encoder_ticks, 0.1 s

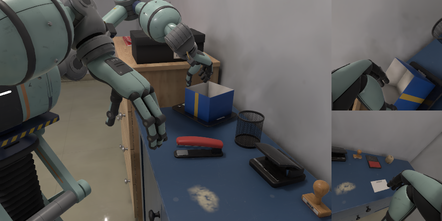R joints 110 13 -79 110 -104 102 -86, 451 50 231, 0 0 -100, 100 0 0, 96, tips 15 -12 123, 21 106 124, 4 106 125, -13 107 122. L joints 11 116 -10 128 70 -98 88, 342 547 161, -30 26 -92, -47 -88 -10, 52, tips 14 -13 125, 21 -80 126, 4 -81 126, -13 -81 122. Torso joints 265. Camera 732 -293 469, -48 77 -42, 85 53 0
3303,2196,1148,3300,866,3208,1069,96,15,-12,123,21,106,124,4,106,125,-13,107,122,2171,3373,1931,3501,2841,928,3048,52,14,-13,125,21,-80,126,4,-81,126,-13,-81,122,265

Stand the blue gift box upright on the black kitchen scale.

3304,2195,1148,3299,866,3208,1068,96,15,-12,123,21,106,124,4,106,125,-13,107,122,2211,3438,1941,3532,2918,931,3049,72,15,-1,125,21,-91,126,4,-92,126,-13,-92,122,264
